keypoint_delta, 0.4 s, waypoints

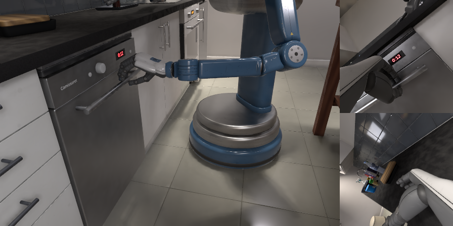R -247 -7 1292, 10 14 -99, -94 35 -4, 136, tips 21 -15 175, 30 148 177, 6 149 178, -18 150 173, -40 147 146. L -194 362 1035, -74 64 22, 61 77 -19, 17, tips 22 -49 176, 30 -88 179, 5 -88 179, -18 -88 173, -39 -83 155. Camera 1049, -2 46 89, 100 5 0

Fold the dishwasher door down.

R501499499501501500501500499 L571515479491488501511514495t503471488i499521492m501513494r501507497l500500500
